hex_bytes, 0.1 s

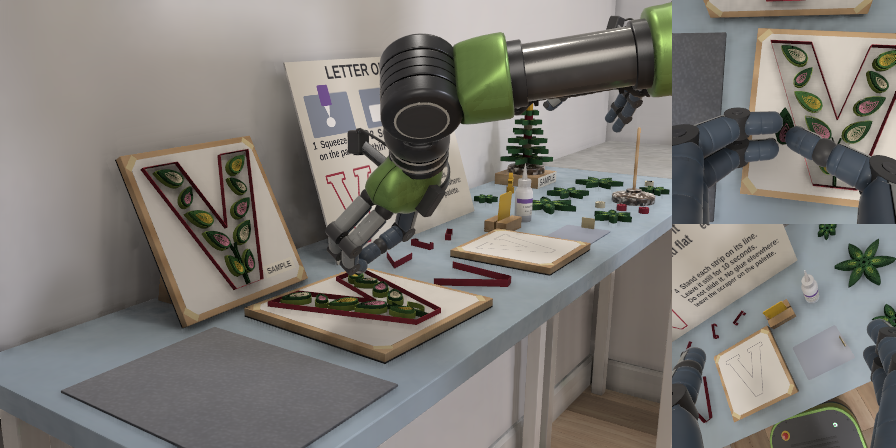R 386 125 1198, -47 78 42, 83 24 50, 126, tips 0 -75 146, 12 74 147, -12 74 147. L 20 250 814, -45 85 27, 65 11 75, 3, tips 0 10 130, 12 -10 131, -12 -11 131. Base. Camera 330, 0 24 97, 100 1 0

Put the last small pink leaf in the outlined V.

8008008008008008000008008008008008008008008008007C88798077A6737872FFF800800800800800800800800800800800800
